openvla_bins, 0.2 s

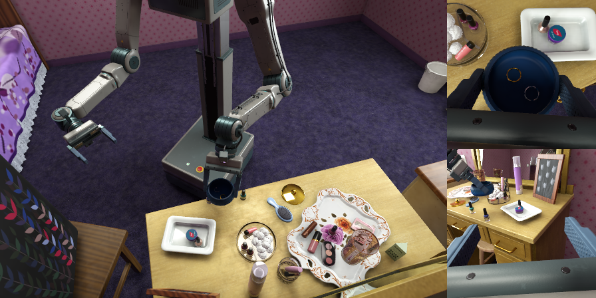R -428 3 934, 77 55 -33, -64 60 -49, 106. L -9 136 884, -12 96 27, -98 -16 15, 90. Camera 1655, -1 -64 -77

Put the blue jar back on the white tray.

128 128 128 128 128 128 247 167 131 130 126 114 112 186
